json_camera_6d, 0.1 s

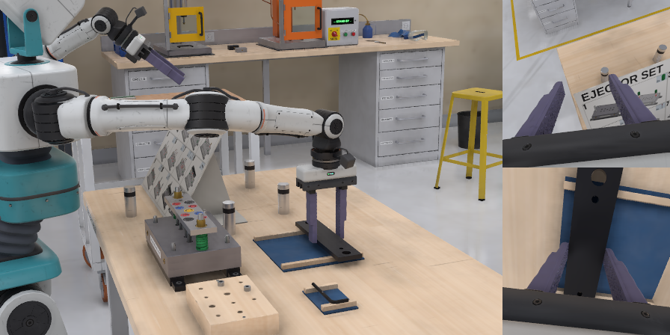R 172 154 1712, 3 96 26, -95 11 -30, 56. L -207 -260 2147, 78 58 22, 8 26 -96, 72. Base. Camera 636, -3 -96 -27
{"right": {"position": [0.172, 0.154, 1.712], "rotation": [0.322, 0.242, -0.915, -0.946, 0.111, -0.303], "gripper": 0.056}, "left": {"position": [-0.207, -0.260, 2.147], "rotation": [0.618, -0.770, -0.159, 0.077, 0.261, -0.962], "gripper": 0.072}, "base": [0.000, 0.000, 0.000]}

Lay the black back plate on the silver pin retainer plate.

{"right": {"position": [0.172, 0.133, 1.706], "rotation": [0.322, 0.242, -0.915, -0.946, 0.110, -0.304], "gripper": 0.046}, "left": {"position": [-0.208, -0.260, 2.147], "rotation": [0.617, -0.771, -0.160, 0.076, 0.261, -0.962], "gripper": 0.072}, "base": [0.000, 0.000, 0.000]}
